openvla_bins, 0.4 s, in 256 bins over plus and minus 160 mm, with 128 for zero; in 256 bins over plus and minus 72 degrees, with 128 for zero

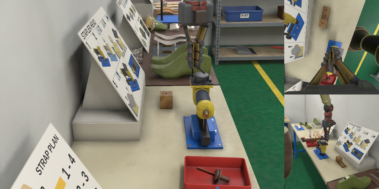R 156 -98 1142, 2 92 39, 97 -10 21, 3. Base. Camera 1355, -3 -92 -39

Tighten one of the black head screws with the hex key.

128 132 130 128 128 128 0 128 128 128
